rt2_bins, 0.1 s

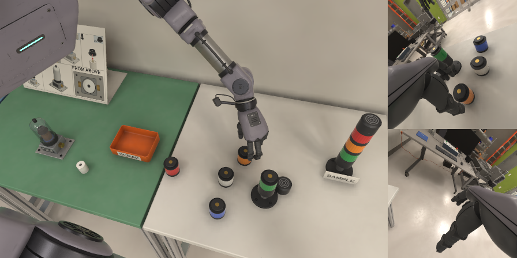R 638 78 238, 0 0 -100, 100 0 0, 96, tips 15 -12 123, 26 105 124, 5 106 125, -16 106 122, -40 102 103. L 206 439 86, 0 0 -100, -87 50 0, 72, tips 15 -3 125, 24 -90 126, 5 -90 125, -11 -40 66, -27 -38 59. Base. Camera 459 -37 902, -43 42 -80, 76 65 -7

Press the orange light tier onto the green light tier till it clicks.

0 128 128 128 128 128 128 0 128 128 128 128 128 128 128 128 128 128 128 128 128 128 128 128 127 128 128 128 128 64 128 128 128 128 128 128 128 128 128 128 128 128 128 128 128 128 128 128
